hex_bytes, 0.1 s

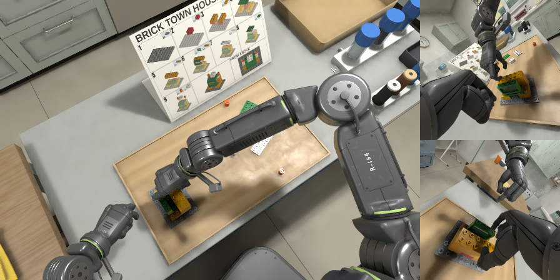R -94 788 171, -3 100 -1, -91 -3 -42, 25, tips 14 13 91, 14 64 92, 6 37 59, -9 34 51, -18 33 46. L -180 760 101, 20 95 25, -37 31 -88, 0, tips 17 -37 67, 15 -40 104, 5 -37 62, -8 -34 55, -19 -32 50. Base. Camera 1733, 1 93 38, 100 -1 0

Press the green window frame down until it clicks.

7B16F681D7F98018E6AD780080080080080080080080080080080080080080080084A76686E800800800FFF800800800800800800800800800800800800800800800800800800
